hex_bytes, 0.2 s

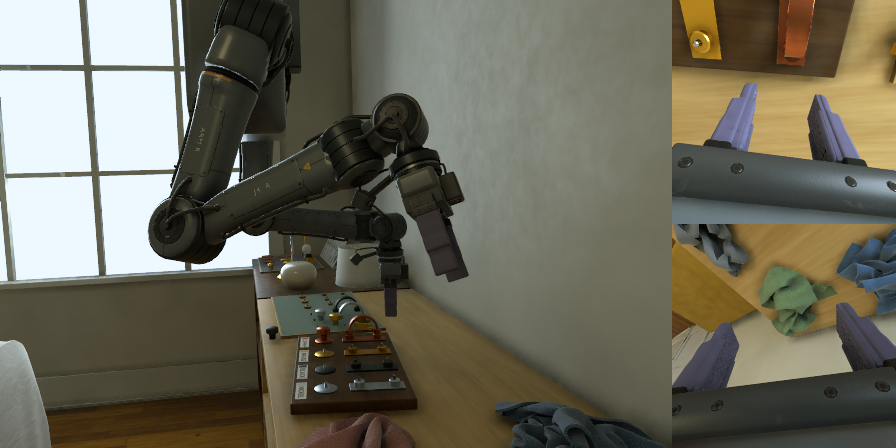R 142 121 653, 25 90 -36, 33 27 90, 94. L 129 343 1297, 0 100 -1, 7 1 100, 50. Base. Camera 448, 0 9 100, 100 3 0

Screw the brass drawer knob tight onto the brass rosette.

80080080080080080000094BA407E980E7F76A8771800800800
